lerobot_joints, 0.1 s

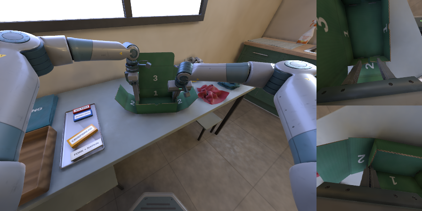R joints 97 31 -100 103 -111 73 -109, 705 -112 55, 44 4 -90, -10 100 0, 2. L joints 108 24 -111 83 -71 80 -30, 674 134 91, -1 0 -100, -99 -10 1, 59. Torso joints 574. Base. Head 0 43. Camera 135 -1 505, 73 0 -68, 0 -100 0
{"right_j1.pos": 96.8, "right_j2.pos": 30.6, "right_j3.pos": -99.7, "right_j4.pos": 102.9, "right_j5.pos": -110.6, "right_j6.pos": 73.0, "right_j7.pos": -108.7, "right_grip.pos": 1, "left_j1.pos": 108.2, "left_j2.pos": 24.1, "left_j3.pos": -111.0, "left_j4.pos": 83.4, "left_j5.pos": -71.1, "left_j6.pos": 79.6, "left_j7.pos": -29.9, "left_grip.pos": 46, "t1.pos": 574.0, "forward.pos": 0.0, "left.pos": 0.0, "turn_left.pos": 0.0, "pan.pos": 0.0, "tilt.pos": 42.9}

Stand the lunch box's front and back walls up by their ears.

{"right_j1.pos": 96.9, "right_j2.pos": 30.4, "right_j3.pos": -99.5, "right_j4.pos": 102.3, "right_j5.pos": -109.2, "right_j6.pos": 73.2, "right_j7.pos": -109.6, "right_grip.pos": 0, "left_j1.pos": 107.7, "left_j2.pos": 24.4, "left_j3.pos": -111.7, "left_j4.pos": 84.5, "left_j5.pos": -72.6, "left_j6.pos": 78.1, "left_j7.pos": -28.9, "left_grip.pos": 46, "t1.pos": 572.9, "forward.pos": 0.0, "left.pos": 0.1, "turn_left.pos": 0.0, "pan.pos": 0.0, "tilt.pos": 42.9}
